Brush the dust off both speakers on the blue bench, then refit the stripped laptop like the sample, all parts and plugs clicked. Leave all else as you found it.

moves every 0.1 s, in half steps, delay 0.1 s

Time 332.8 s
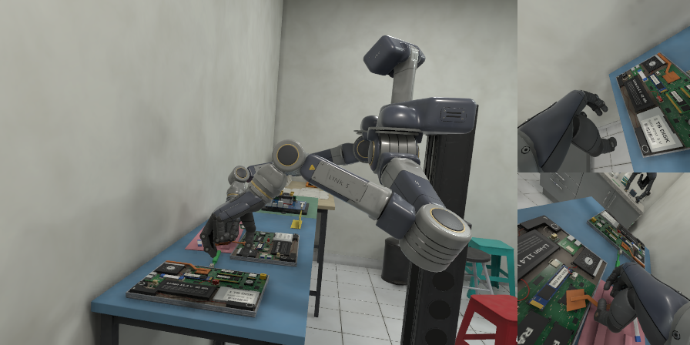C506 R484597548500600500479500402008t517530606i518564608m507543574r490540566l479539560e549534618 L488567432500600500600500502052t515487624i524420625m507420625r490460566l478461560e581544402

R501524515501514502500
R500522504
R501512502
R502504499
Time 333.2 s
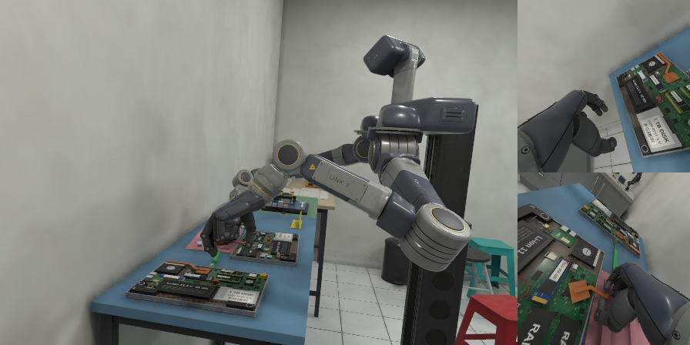C506 R484601550500600500472500404008t517530606i518564608m507543574r490540566l479539560e550536619 L488567432500600500600500502052t515487624i524420625m507420625r490460566l478461560e581544402

hold
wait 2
Rt500505500i500495500
hold
Ri500495500
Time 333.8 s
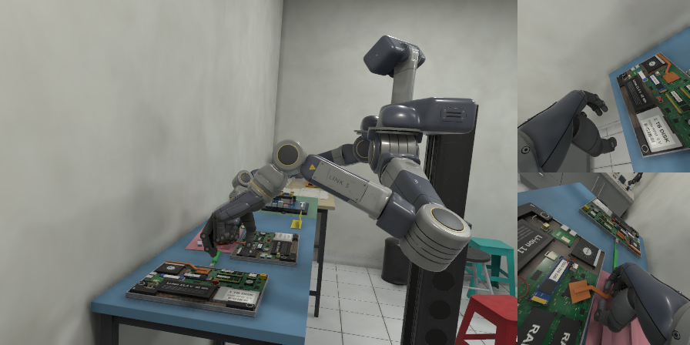C506 R484601550500600500473500404005t517532606i518561608m507543574r490540566l479539560e550536619 L488567432500600500600500502052t515487624i524420625m507420625r490460566l478461560e581544402

Rt500502500i501495500
Ri501495500
Rt500501500i501495500
Rt500502500i500495500
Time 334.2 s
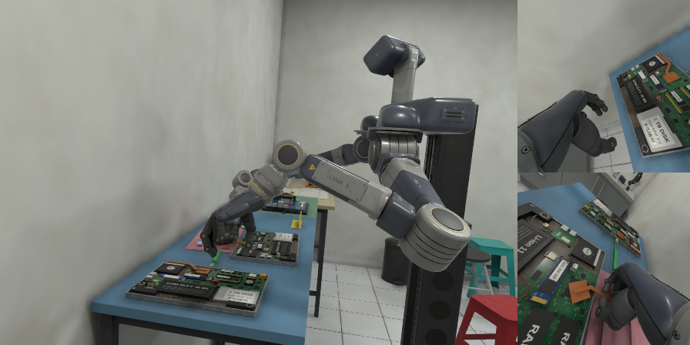C506 R484601550500600500473500404000t517536606i519555608m507543574r490540566l479539560e550536619 L488567432500600500600500502052t515487624i524420625m507420625r490460566l478461560e581544402

Rt500499500i500499500
Rt500502498i500498498l500500499
Rt501504497i501496497m500500497r500500497l500500497
R504496503i501497498e496494500
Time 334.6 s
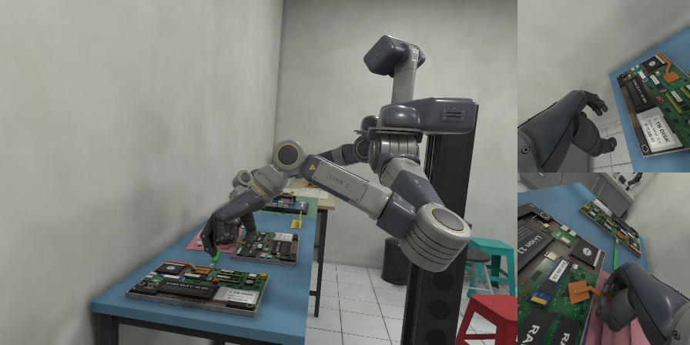C506 R484601550500600500473500404000t517535607i519554608m507543574r490540566l479539560e550536619 L488567432500600500600500502052t515487624i524420625m507420625r490460566l478461560e581544402

R503488501t501505498i501495498m500500497r500500497e496490502
R503484501t501506497i501494497m500500497r500500497l501501498e496490502
R503484501m500500497l501501498
R503488501t501507497i501493496m500500497r500500497l501501498
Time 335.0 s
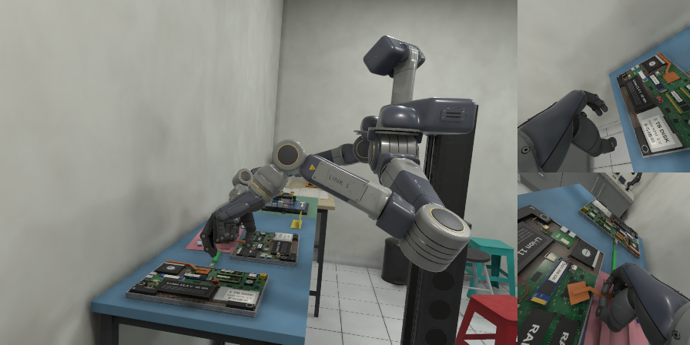C506 R484599550500600500473500404000t517535606i519554608m507543570r490540562l478540557e550534620 L488567432500600500600500502052t515487624i524420625m507420625r490460566l478461560e581545402

R501492502
R501496502m500500497r500501497l500500498
hold
Rm500500497r500501498l500500498
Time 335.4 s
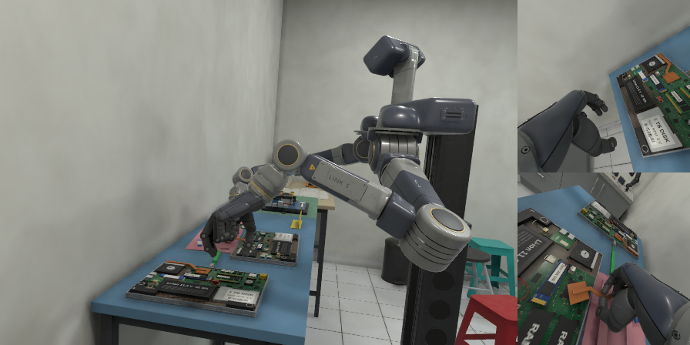C506 R484598550500600500473500404000t517535607i519554608m507543566r490540559l479541554e550533620 L488567432500600500600500502052t515487624i524420625m507420625r490460566l478461560e581545402

hold
hold
R506496490499480498500m500501499r499501499l500501499
R509494482499458498500
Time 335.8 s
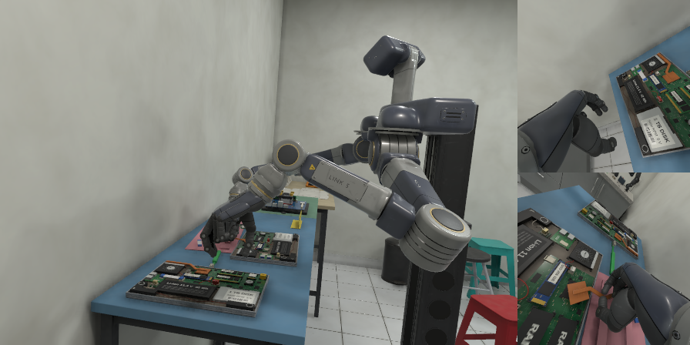C506 R484598549500600500478500402000t517535607i519554608m507544564r490541557l478541552e549534619 L488567432500600500600500502052t515487624i524420625m507420625r490460566l478461560e581545402

R511496477502446499500
R512498474502444499500m500501499r500501499l500501499e457490446
R516498474501442497500
R518500478501442497500
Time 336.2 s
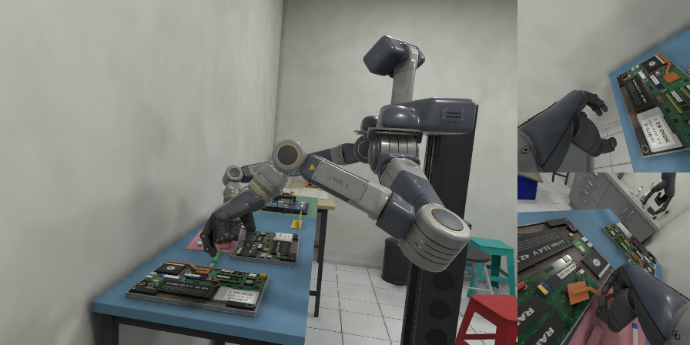C506 R486597544501600501515501401000t517535607i519554608m507545563r490542556l478542551e543533611 L488567432500600500600500502052t515487624i524420625m507420625r490460566l478461560e581545402

R521504480501442497500
R522506482501446497500
R519506488501458497500
R512504494499474498500
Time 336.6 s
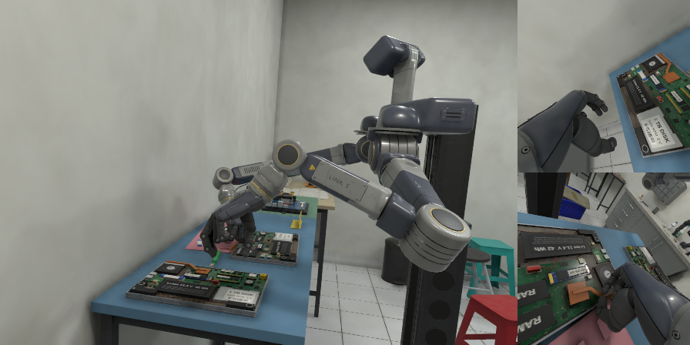C506 R490598540503600502554501416000t517535607i519554608m507545562r490542556l478542551e536533597 L488567432500600500600500502052t515487624i524420625m507420625r490460566l478461560e581545402

R506500499500488500500
R505500502500496500500
R503498501500498500500
hold
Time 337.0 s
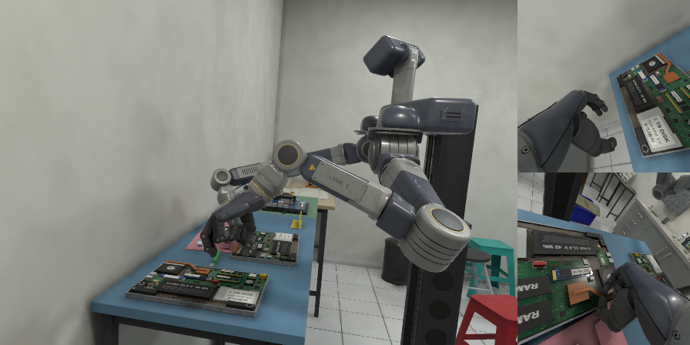C506 R491599539503600503562500421000t517535607i519554608m507545562r490542556l478542551e535533593 L488567432500600500600500502052t515487624i524420625m507420625r490460566l478461560e581545402

hold
hold
R503506501
R504512498499500498500
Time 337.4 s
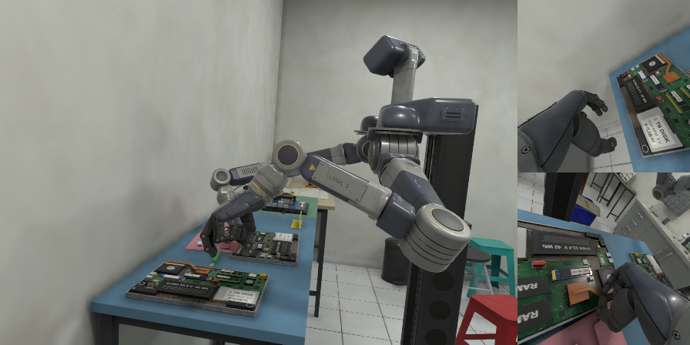C506 R491599539503600503562500421000t517535607i519554608m507545562r490542556l478542551e535533593 L488567432500600500600500502052t515487624i524420625m507420625r490460566l478461560e581545402

R504512498
R502506499
hold
hold
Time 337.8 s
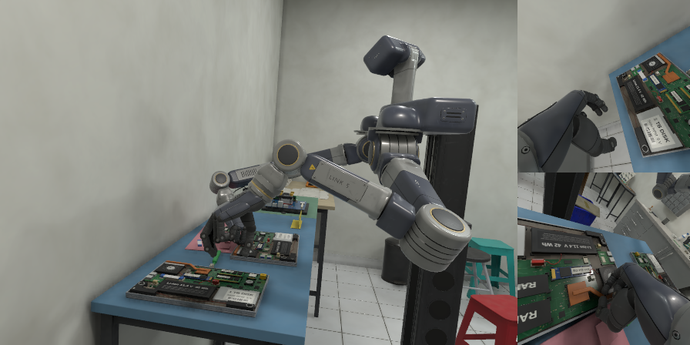C506 R491601539504600502562499421000t517535607i519553608m507545562r490542556l478542551e535534591 L488567432500600500600500502052t515487624i524420625m507420625r490460566l478461560e581545402

R502502499497500499500
R502502499496500497500
R502504499498502496500
R502508499
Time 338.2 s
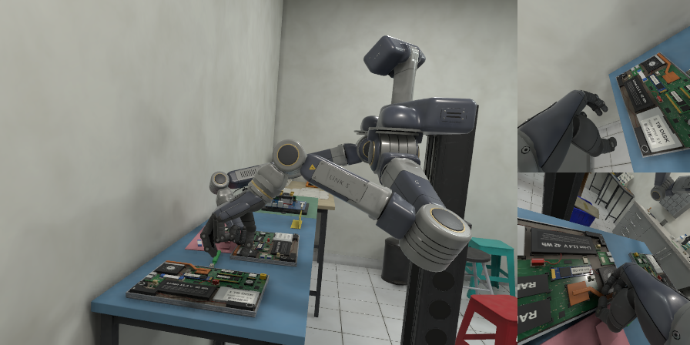C506 R491601539505600501561497421000t517535607i519553608m507545562r490542556l478542551e535534591 L488567432500600500600500502052t515487624i524420625m507420625r490460566l478461560e581545402

R502508499499500498500
R502508499
hold
hold
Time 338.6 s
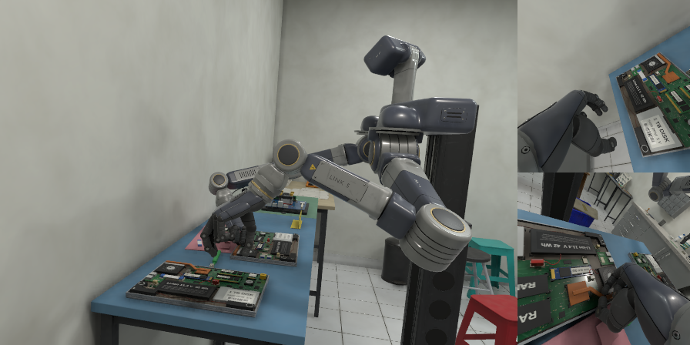C506 R491601539507600500561496421000t518534606i519553608m507545562r490542556l478542551e534534589 L488567432500600500600500502052t515487624i524420625m507420625r490460566l478461560e581545402

R502510499t500504499i500497499
Rt499500500i500499500
Rt500498500i500501500
Rt500497500i500503500
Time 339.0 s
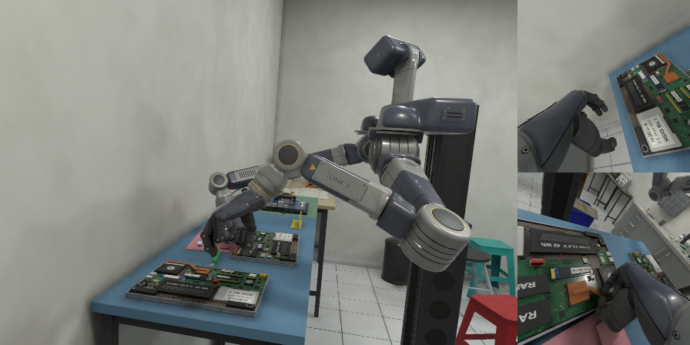C506 R491601539507600500561496421000t518534606i519554608m507545562r490542556l478542551e534534589 L488567432500600500600500502052t515487624i524420625m507420625r490460566l478461560e580545402

Rt500496501i500504500
hold
R505500502t500499500i499504501
Rt500502500
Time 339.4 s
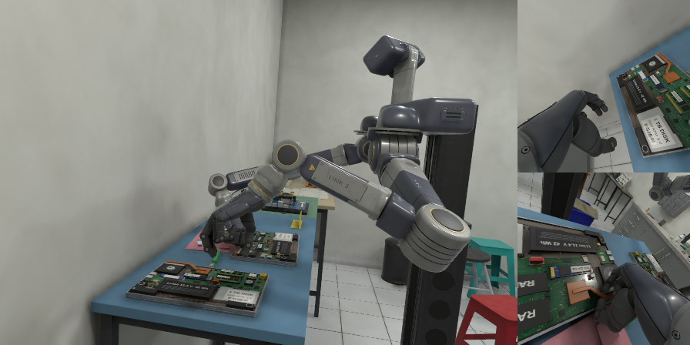C506 R491602538507600500561496421005t518530606i519556607m507545562r490542556l478542551e534535589 L488567432500600500600500502052t515487624i524420625m507420625r490460566l478461560e581545402

R504490503e496488502
R503474501i499502501
R501460502i499503501m500499502r500499502l500499501
R504458503i500502500m500499506r500497503l501498504
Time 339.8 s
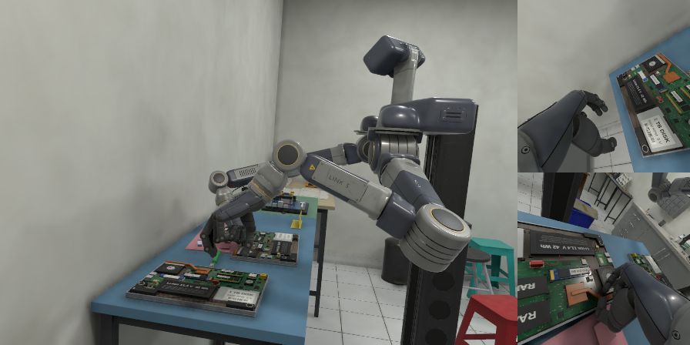C506 R491599538507600500561496421004t518532606i518559608m507545562r490542556l478542551e534533590 L488567432500600500600500502052t515487624i524420625m507420625r490460566l478461560e581544402

R504468503t500501500r500498506l500499503
R503482501m500500506l501498505
Rm499500506r500500503l500500503
R503498501r500500502l500500503
